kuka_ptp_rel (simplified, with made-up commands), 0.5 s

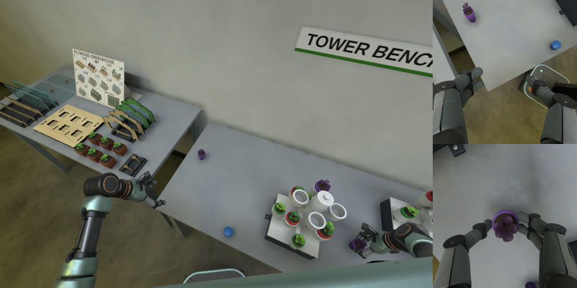R joints -11 44 41 76 -49 -2, 225 -621 749, 11 9 -99, 66 -76 0, 41, tips 0 -29 146, 12 29 147, -12 28 147. L joints -5 13 103 38 -82 33, 451 199 928, 25 -43 -87, -87 -50 0, 76, tips 0 47 145, 12 -45 147, -12 -46 147. Torso joints 879. Base. Head -5 52. Camera 127 -8 1634, 61 -5 -79, -9 -100 0

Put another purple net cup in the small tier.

R: PTP_REL {A1 -0.45, A2 0.14, A3 0.64, A4 0.03, A5 0.03, A6 0.45}
R: GRIP(24.1)
R: SET_thumb({thumb_x 0.0, thumb_y 6.0, thumb_z -2.7})
R: SET_index({index_x 0.0, index_y -3.7, index_z -1.8})
R: SET_middle({middle_x 0.0, middle_y -2.8, middle_z -1.7})
L: GRIP(75.7)
